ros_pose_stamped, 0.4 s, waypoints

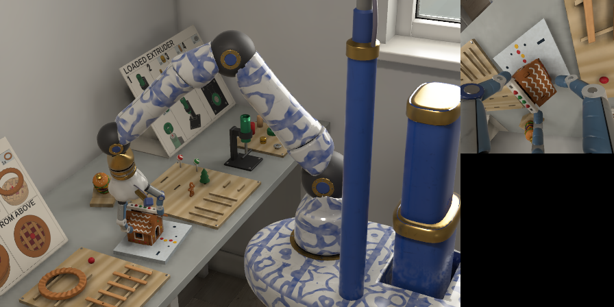R 501 113 84, 6 -27 -96, 81 58 -11, 84, tips 0 -56 147, 36 21 146, -45 28 147. Base. Camera -475 1357 1085, 44 -76 -48, -88 -48 -4
pose: {position: {x: 0.5009, y: 0.1134, z: 0.0836}, orientation: {x: 0.447, y: 0.883, z: -0.109, w: 0.088}}
gripper: {position: 0.0844}
thumb: {thumb_x: 0.0000, thumb_y: -0.0558, thumb_z: 0.1467}
index: {index_x: 0.0361, index_y: 0.0208, index_z: 0.1464}
middle: {middle_x: -0.0450, middle_y: 0.0283, middle_z: 0.1468}
base: {forward: 0.0000, left: 0.0000, turn_left: 0.000}

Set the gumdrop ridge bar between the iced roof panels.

pose: {position: {x: 0.5009, y: 0.1135, z: 0.0837}, orientation: {x: 0.447, y: 0.883, z: -0.109, w: 0.088}}
gripper: {position: 0.0741}
thumb: {thumb_x: 0.0000, thumb_y: -0.0518, thumb_z: 0.1467}
index: {index_x: 0.0411, index_y: 0.0238, index_z: 0.1464}
middle: {middle_x: -0.0419, middle_y: 0.0223, middle_z: 0.1468}
base: {forward: 0.0002, left: -0.0001, turn_left: 0.000}
